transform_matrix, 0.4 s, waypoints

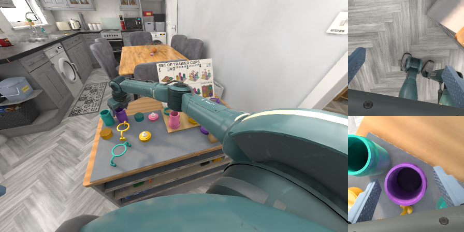R 710 -132 88, 40 14 -91, 33 -94 0, 76. L 419 279 198, -1 1 -100, 11 -99 -1, 110. Base. Head -38 41. Camera 96 -52 513, 59 -47 -66, -62 -78 0
right matrix: 0.854 0.334 0.398 0.710 0.303 -0.942 0.142 -0.132 0.423 -0.001 -0.906 0.088; gripper: 0.076
left matrix: 0.994 0.108 -0.007 0.419 0.108 -0.994 0.007 0.279 -0.006 -0.008 -1.000 0.198; gripper: 0.110
base: 0.000 0.000 0.000
head: -0.668 0.718

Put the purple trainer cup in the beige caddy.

right matrix: 0.860 0.328 0.392 0.710 0.297 -0.945 0.138 -0.132 0.416 -0.002 -0.910 0.067
left matrix: 0.995 0.104 -0.014 0.419 0.104 -0.995 0.005 0.278 -0.013 -0.006 -1.000 0.199
head: -0.666 0.718
